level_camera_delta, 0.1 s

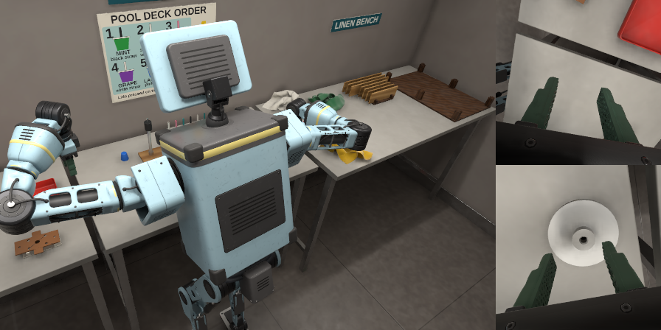R 289 1024 1386, 1 100 0, 89 -1 46, 54. L -519 821 905, 0 100 0, -63 0 78, 46. Base. Camera 1086, 5 64 76, 100 -9 0

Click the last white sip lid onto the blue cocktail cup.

R514513504501499500500 L500500500 B500500500
